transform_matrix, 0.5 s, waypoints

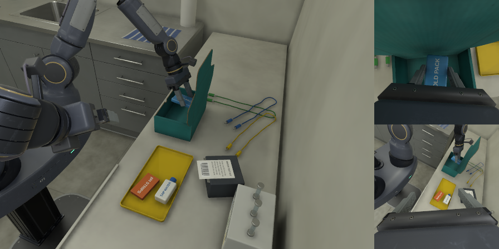R 400 -72 365, -18 71 -68, 83 48 28, 110. L 441 437 119, 45 -7 -89, -14 -99 1, 56. Base. Camera 714 -368 720, -23 72 -66, 93 36 6
right matrix: -0.529 0.829 -0.180 0.400 0.515 0.482 0.709 -0.072 0.675 0.282 -0.682 0.365; gripper: 0.110
left matrix: 0.880 -0.145 0.453 0.441 -0.125 -0.989 -0.074 0.437 0.459 0.009 -0.889 0.119; gripper: 0.056
base: 0.000 0.000 0.000

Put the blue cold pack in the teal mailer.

right matrix: -0.529 0.829 -0.180 0.400 0.514 0.482 0.709 -0.072 0.675 0.283 -0.682 0.365
left matrix: 0.881 -0.140 0.452 0.442 -0.125 -0.990 -0.063 0.443 0.457 -0.001 -0.890 0.116; gripper: 0.053
